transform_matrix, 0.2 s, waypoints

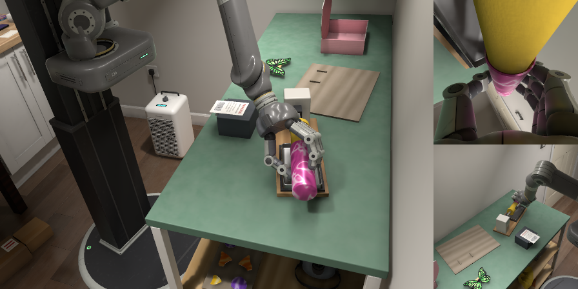R 713 36 95, 69 -32 -66, 73 38 57, 52, tips 0 -37 176, 30 32 177, 0 38 178, -30 35 178. Base. Camera 1007 -662 750, -50 62 -60, 82 56 -10
matrix: -0.069 0.725 0.685 0.713 0.869 0.382 -0.316 0.036 -0.491 0.573 -0.656 0.095; gripper: 0.052; thumb: 0.000 -0.037 0.176; index: 0.030 0.032 0.177; middle: 0.000 0.038 0.178; ring: -0.030 0.035 0.178
base: 0.000 0.000 0.000

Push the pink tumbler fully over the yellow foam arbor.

matrix: -0.073 0.730 0.679 0.688 0.871 0.378 -0.313 0.086 -0.485 0.569 -0.664 0.097; gripper: 0.037; thumb: 0.000 -0.025 0.173; index: 0.030 0.029 0.177; middle: 0.000 0.026 0.176; ring: -0.030 0.029 0.177
base: 0.000 0.000 0.001
